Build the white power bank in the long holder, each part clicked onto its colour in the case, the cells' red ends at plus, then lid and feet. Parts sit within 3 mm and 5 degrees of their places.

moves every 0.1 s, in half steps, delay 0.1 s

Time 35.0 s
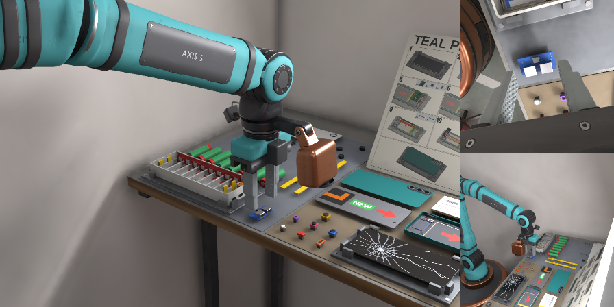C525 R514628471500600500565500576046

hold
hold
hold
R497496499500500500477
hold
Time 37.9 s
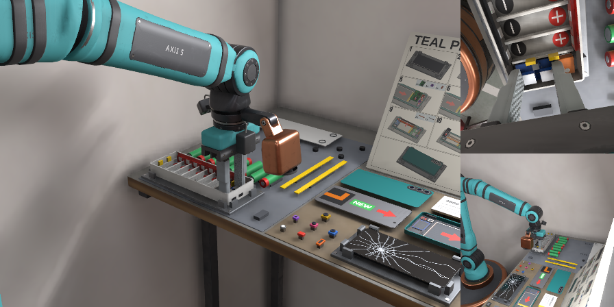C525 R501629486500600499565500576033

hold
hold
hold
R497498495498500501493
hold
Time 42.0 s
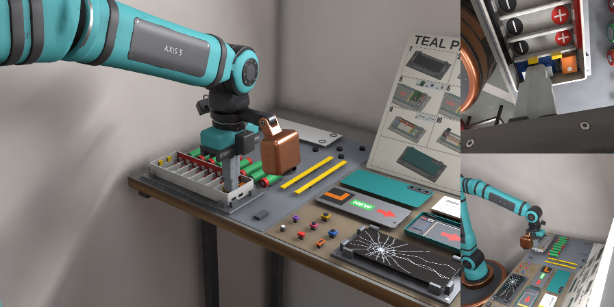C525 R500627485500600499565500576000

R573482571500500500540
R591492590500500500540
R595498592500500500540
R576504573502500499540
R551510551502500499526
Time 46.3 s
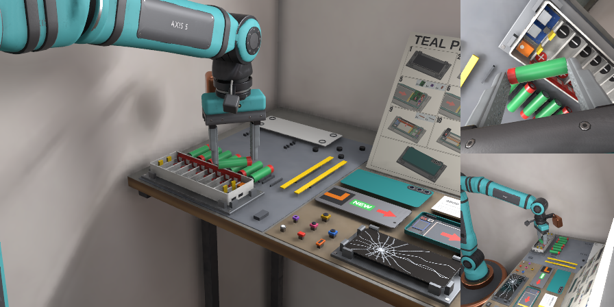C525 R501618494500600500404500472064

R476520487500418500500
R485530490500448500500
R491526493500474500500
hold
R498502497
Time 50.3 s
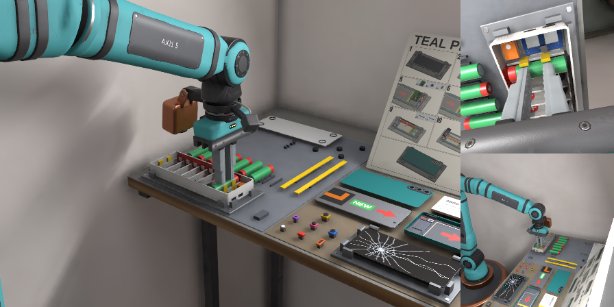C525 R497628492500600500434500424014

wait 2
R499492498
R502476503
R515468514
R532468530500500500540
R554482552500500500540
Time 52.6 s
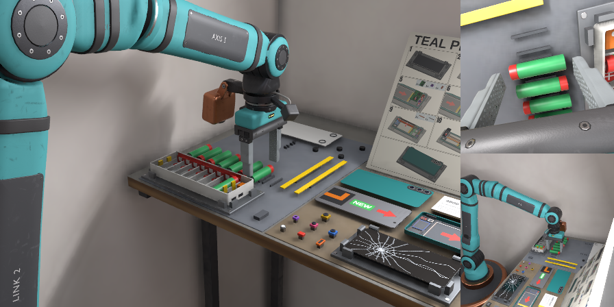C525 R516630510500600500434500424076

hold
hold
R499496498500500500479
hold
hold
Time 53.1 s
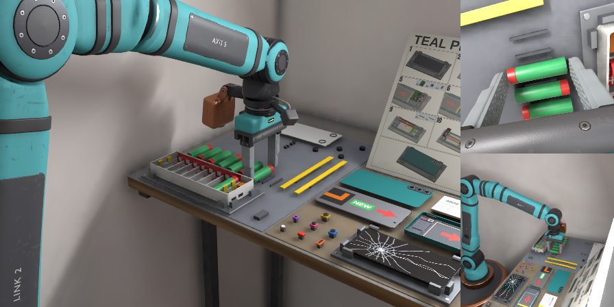C525 R515632510500600500434500424064

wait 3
R497472499
R493446497
R480420486
R460414472
R430434453
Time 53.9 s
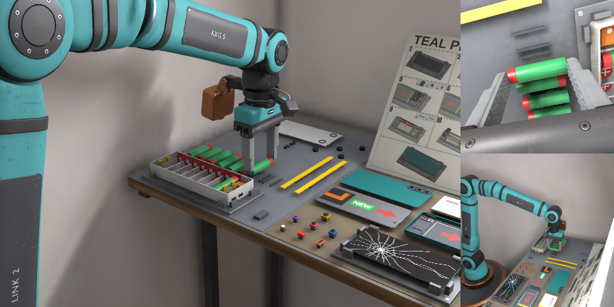C525 R515626510500600500434500424064

R408460439
R399490432
R404506436
R429522451
R454530469
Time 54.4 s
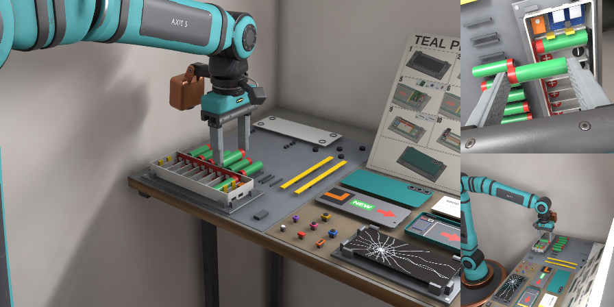C525 R499618499500600500434500424064

R477524486
R491514493
hold
hold
hold
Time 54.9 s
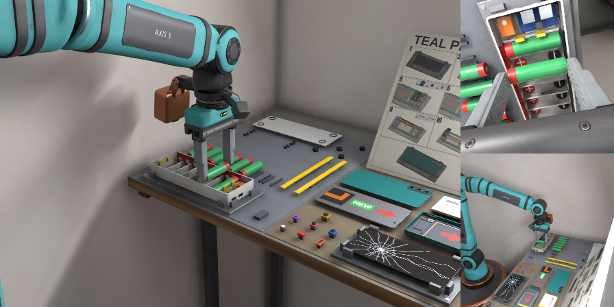C525 R493622495500600500434500424064

R499508498
R499518498
R499522498
R499516498
R499508498
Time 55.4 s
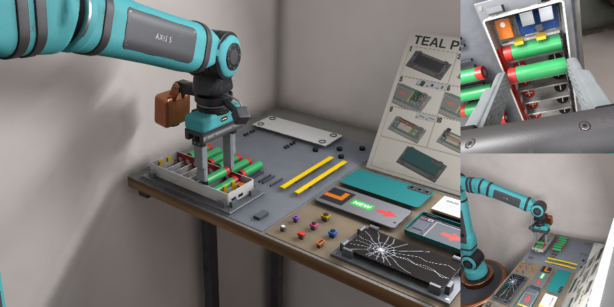C525 R493625495500600500434500424064

R499502498502500499510
R497500499502500499506
R497498499
hold
hold
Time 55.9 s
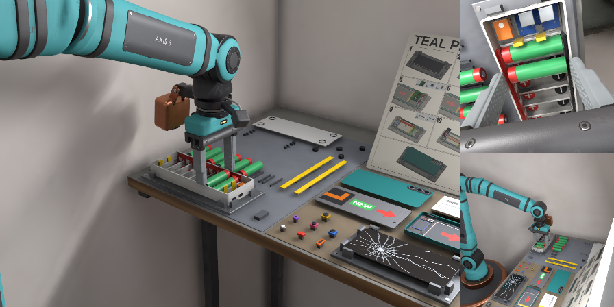C525 R493626495500600500434500424070

hold
hold
R499490498
R499484498
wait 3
R499498498500500500460
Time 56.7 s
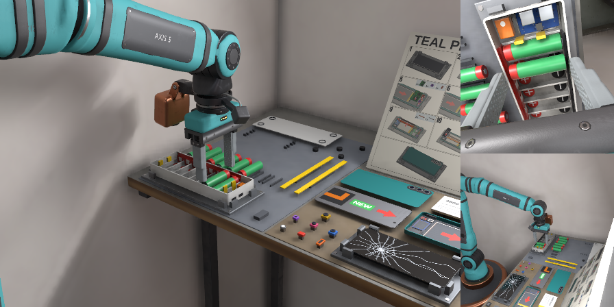C525 R493624495500600500434500424070

R499498498500500500460
R499498498500500500460
R497498499500500500476
hold
hold
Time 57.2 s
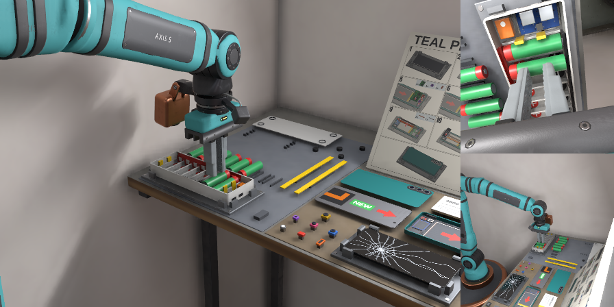C525 R493625495500600500434500424014

R499498498
R499506498
R499512498
R499518498
R499518498
R499516498
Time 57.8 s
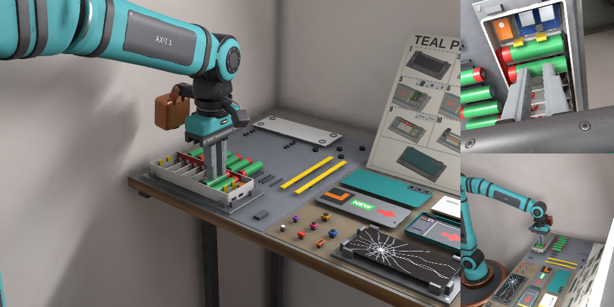C525 R493626495500600500434500424014

R499518498
hold
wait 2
R499490498
R501474502
R514468515
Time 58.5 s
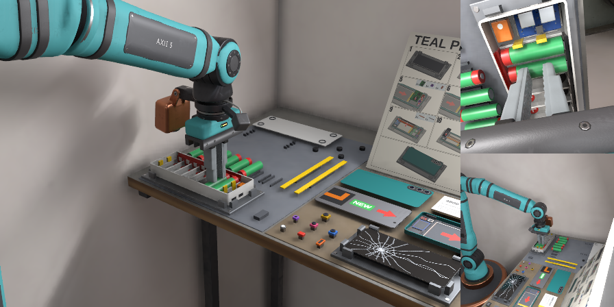C525 R493628495500600500434500424014

R528468532500500500540
R550482556500500500540
R567490577500500500540
R573496582500500500539
R568498578
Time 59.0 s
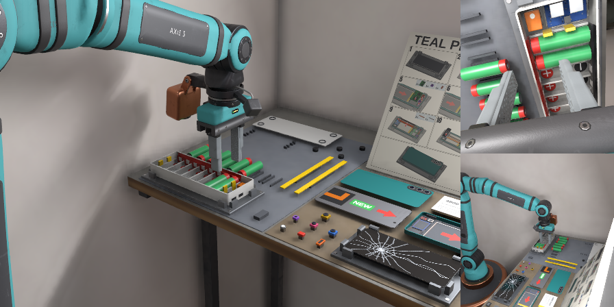C525 R501623505500600500434500424066

R551504558
R533510539
R516510519
hold
hold
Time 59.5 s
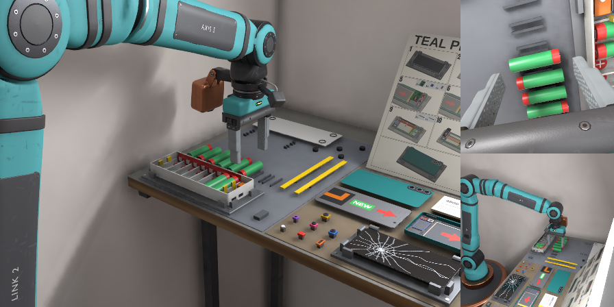C525 R510625515500600500434500424076

hold
R498514497
R496532498
R497540499
R497534499
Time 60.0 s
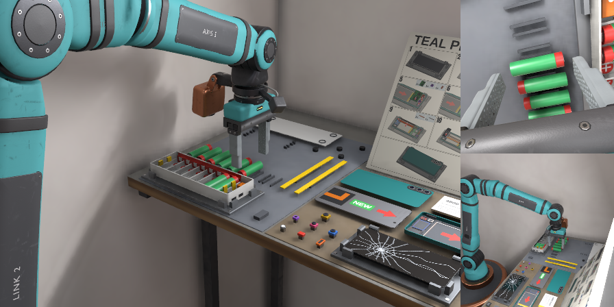C525 R510628515500600500434500424076

hold
hold
hold
R499496498500500500479
hold
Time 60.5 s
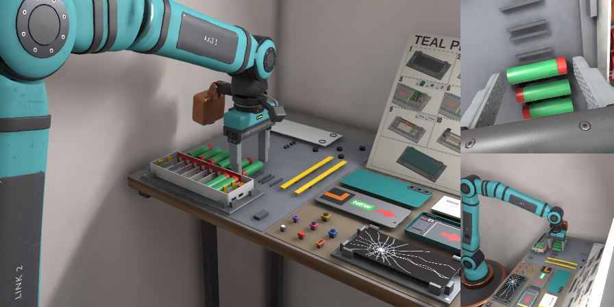C525 R510632515500600500434500424076

hold
hold
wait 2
R497470499
R496442498502504499500
R491418493502522499500
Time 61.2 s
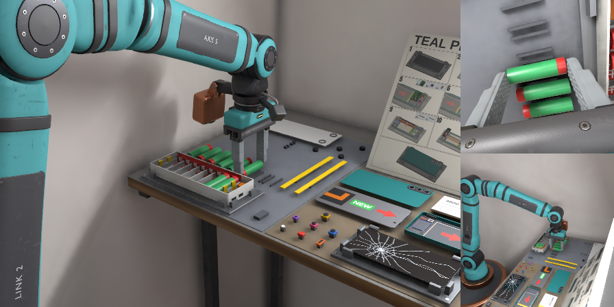C525 R510630515500600500434500424064

R487412489502546499500
R479436485500580500500
R474464480500604500500
R470486476500622500500
R467494476500628500500
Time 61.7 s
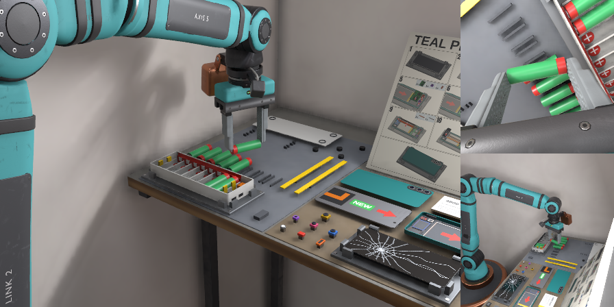C525 R507617512500600500408500460064

R467496476500630500500
R467498476500630500500
R467498476500630500500
R467498476500630500500
R467498476500630500500
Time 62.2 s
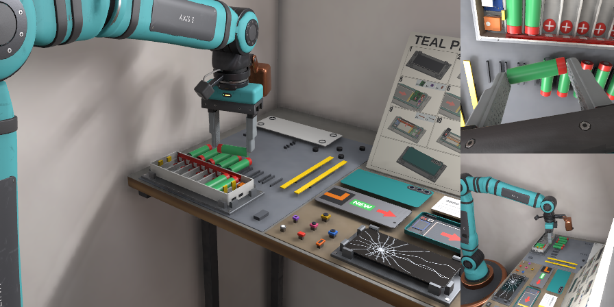C525 R501617508500600500412500548064

R467496476500632500500
R467496476500632500500
R467498476500632500500
R467496476499630498500
R467498476500630500500
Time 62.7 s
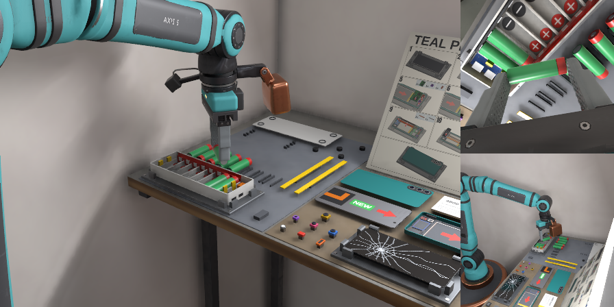C525 R494617503500600501486499599064

R470502476500624500500
R473506479500612500500
R478518483498584501500
R486530488498552501500
R492526495500526500500
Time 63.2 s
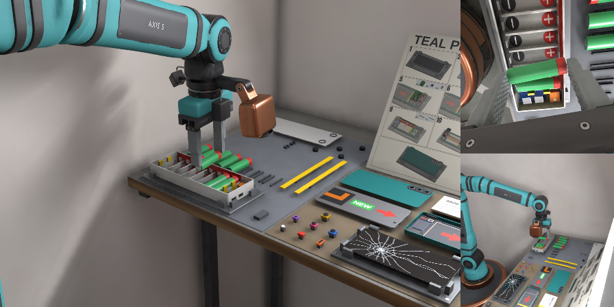C525 R489619499500600500559500581064

R496516498500510500500
hold
hold
hold
R499508498
R499516498
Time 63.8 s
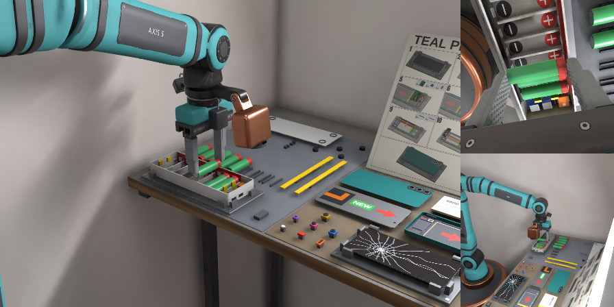C525 R488623499500600500565500576064

R501522497500502500500
R499516498
R499508498
R499502498500500500510
R499500498500500500506
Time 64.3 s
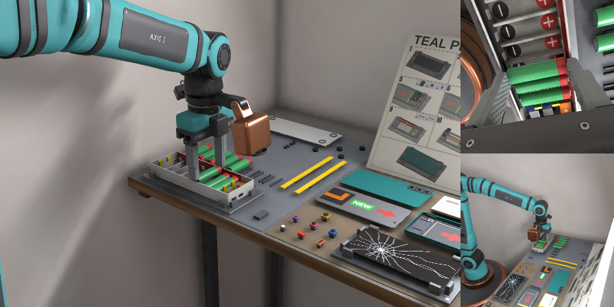C525 R489626499500600500566500575064

R499498498
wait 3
R499490498
R499484498
hold
hold
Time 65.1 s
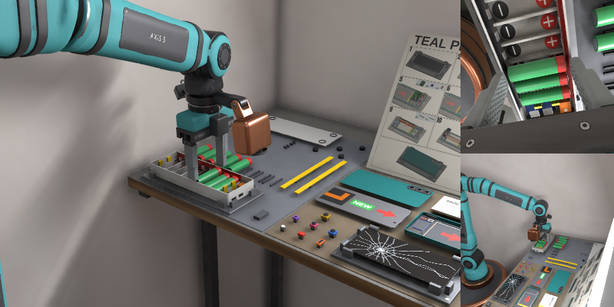C525 R489625499500600500566500575070

hold
R499498498500500500460
R499498498500500500460
R499498498500500500460
R497498499502500499476
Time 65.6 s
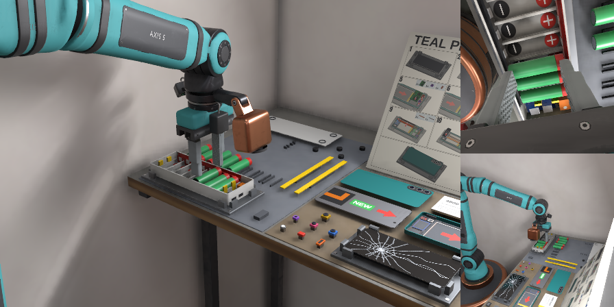C525 R489624499500600500566500575038

hold
hold
R499500498500500500500
R499506498
R499514498
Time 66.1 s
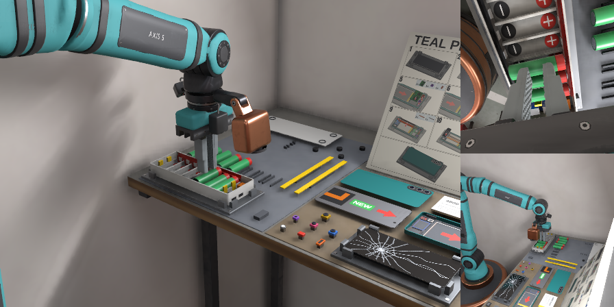C525 R489624499500600500566500575014

R499518498
R499518498
R498516497
R498518497
hold
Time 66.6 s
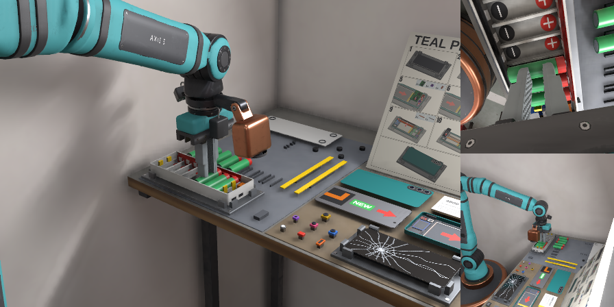C525 R489627499500600500566500575014

hold
R499508498
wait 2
R498486501
R499468510501500502500
R498462536505500504500
R499468568508500509540
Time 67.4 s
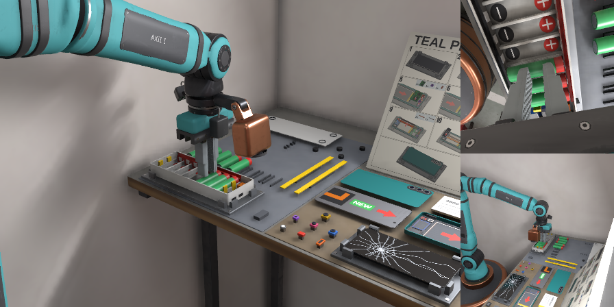C525 R489626500500600500566500575014

R498482606513500513540
R498494629515500517540
R498496637517500518537
R497498632517500518500
R498506602513502513500
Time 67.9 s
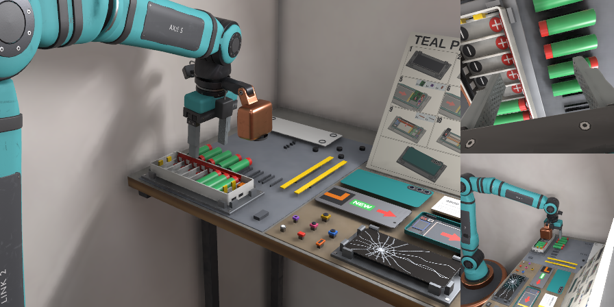C525 R488623525489599510566500575076

R499514568509502511500
R499514533
R498506513504500502500
hold
R497498499
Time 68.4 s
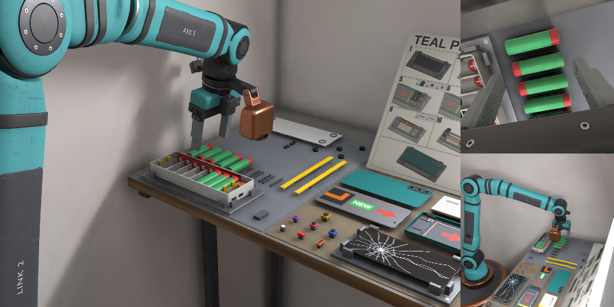C525 R488625534484598514566500575076

hold
hold
R499516498
R499532498500498500500
R499540498
R497532499
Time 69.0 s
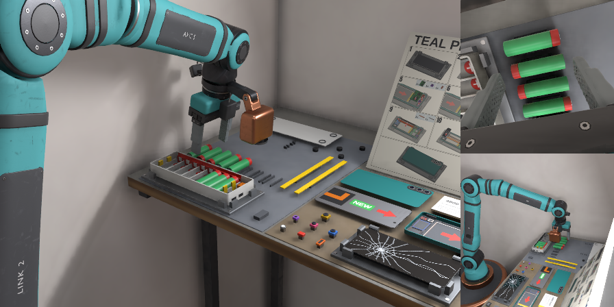C525 R488628534484598514566500575076

hold
hold
hold
R499496498502500499479
hold
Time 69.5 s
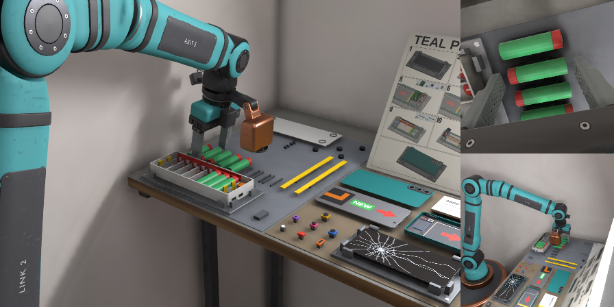C525 R488632534484598513565500576076

hold
hold
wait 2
R499470498
R500442496499496498500
R503414486502480496500
